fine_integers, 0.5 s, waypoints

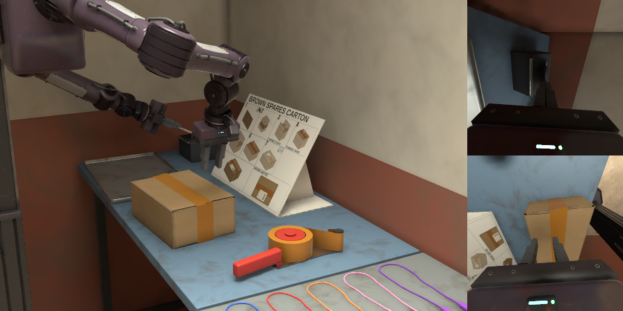R 397 -225 1014, -2 28 -96, -100 -8 0, 30. L 560 422 946, 88 -1 -47, 47 -1 88, 0. Base. Camera -238 -1616 1511, 43 85 -30, 89 -45 -1
39734,-22532,101444,-21500,19932,3035,3030,55997,42199,94579,15690,15461,9304,4,0,0,0

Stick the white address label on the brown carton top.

39836,-22549,101390,-21502,19943,3042,3030,57681,42132,102698,15704,15473,9286,32,-7,9,0
